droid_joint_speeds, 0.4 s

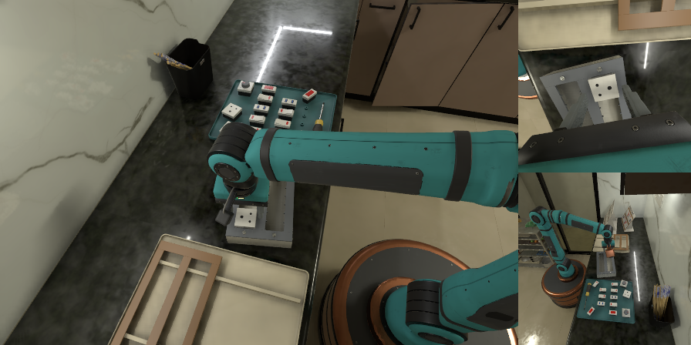R joints 16 -4 111 0 73 77, 581 -148 84, 0 0 -100, 100 -4 0, 62. Base. Camera 513 157 692, 6 -57 -82, -100 -6 -3

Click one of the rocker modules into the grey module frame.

[0.38, 0.12, -0.22, -0.01, 0.09, -0.28, 0.44, 0.000, 0.000, 0.000]
